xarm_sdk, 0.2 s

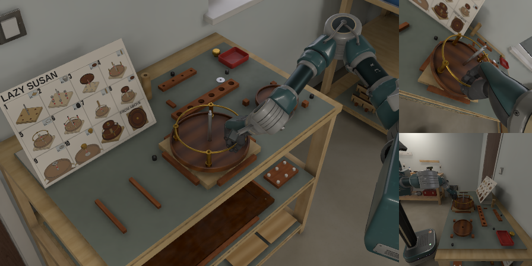R 495 -146 106, 0 1 -100, 87 -50 0, 0, tips 16 44 123, 24 52 125, 6 51 124, -10 43 56, -22 42 51. Base. Camera 202 720 1066, 30 -64 -70, -91 -42 0
arm.set_servo_cartesian([495.1, -145.8, 106.2, -179.8, -0.5, 60.2])
arm.set_gripper_position(0)
arm.move_thumb(15.6, 43.9, 122.8)
arm.move_index(23.8, 52.5, 124.8)
arm.move_middle(6.0, 51.3, 124.2)
arm.move_ring(-10.0, 42.8, 56.3)
arm.move_little(-21.8, 41.5, 51.2)
base.move(0.0, 0.0, 0.0)

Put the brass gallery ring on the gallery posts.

arm.set_servo_cartesian([495.1, -145.8, 106.4, -179.8, -0.5, 60.2])
arm.set_gripper_position(121)
arm.move_thumb(14.6, 30.8, 124.3)
arm.move_index(24.3, 62.6, 125.3)
arm.move_middle(6.1, 63.5, 125.2)
arm.move_ring(-10.0, 41.2, 63.5)
arm.move_little(-20.8, 39.5, 58.0)
